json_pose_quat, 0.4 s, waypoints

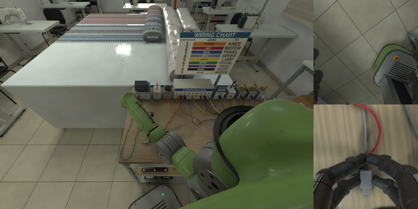R 471 -194 24, -23 -29 -93, -79 62 0, 0, tips 19 -4 147, 18 7 147, -18 15 146, -18 -15 146. L 299 500 26, 0 0 -100, 38 -93 0, 126, tips 18 74 147, 18 -74 147, -18 -74 147, -18 74 147. Base. Head -30 50. Camera 100 -37 719, 56 -32 -76, -50 -87 0
{"right": {"position": [0.471, -0.194, 0.024], "rotation": [0.172, 0.429, -0.883, 0.083], "gripper": 0.000, "thumb": [0.019, -0.004, 0.147], "index": [0.018, 0.007, 0.147], "middle": [-0.018, 0.015, 0.146], "ring": [-0.018, -0.015, 0.146]}, "left": {"position": [0.299, 0.500, 0.026], "rotation": [0.001, -0.981, -0.193, 0.002], "gripper": 0.126, "thumb": [0.018, 0.074, 0.147], "index": [0.018, -0.074, 0.147], "middle": [-0.018, -0.074, 0.147], "ring": [-0.018, 0.074, 0.147]}, "base": [0.000, 0.000, 0.000], "head": [-0.524, 0.868]}

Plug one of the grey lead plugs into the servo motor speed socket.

{"right": {"position": [0.482, -0.173, 0.029], "rotation": [0.171, 0.447, -0.874, 0.087], "thumb": [0.019, 0.000, 0.145], "index": [0.018, 0.002, 0.144], "middle": [-0.018, 0.010, 0.145], "ring": [-0.018, -0.010, 0.144]}}
